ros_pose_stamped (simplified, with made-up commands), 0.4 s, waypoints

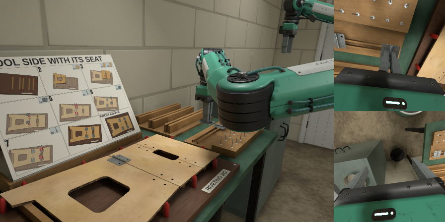R 458 -344 320, 0 0 -100, 0 100 0, 110. L 580 217 81, 0 -1 -100, 0 100 -1, 5. Base. Camera 218 972 338, 56 -78 -27, -81 -59 4
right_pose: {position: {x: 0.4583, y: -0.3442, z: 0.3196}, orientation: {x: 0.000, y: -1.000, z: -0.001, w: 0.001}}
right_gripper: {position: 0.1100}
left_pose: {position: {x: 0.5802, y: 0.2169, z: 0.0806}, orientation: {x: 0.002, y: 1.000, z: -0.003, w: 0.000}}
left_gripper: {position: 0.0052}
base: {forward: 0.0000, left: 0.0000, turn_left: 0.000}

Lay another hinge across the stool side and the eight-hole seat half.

right_pose: {position: {x: 0.4581, y: -0.3436, z: 0.3198}, orientation: {x: 0.000, y: -1.000, z: 0.000, w: 0.001}}
left_pose: {position: {x: 0.5481, y: 0.3814, z: 0.0867}, orientation: {x: 0.002, y: 1.000, z: -0.003, w: 0.000}}
left_gripper: {position: 0.0002}
